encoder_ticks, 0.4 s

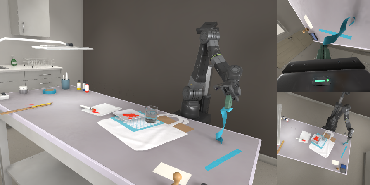R joints -53 22 104 -65 34 28, 493 336 198, 73 12 -68, -67 32 -67, 2. Torso joints 453. Camera 1458 490 450, -79 -57 -23, -59 80 7
1449,2293,3233,1308,2434,2368,2,453

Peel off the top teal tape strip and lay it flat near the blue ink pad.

1447,2277,3207,1360,2456,2305,0,453
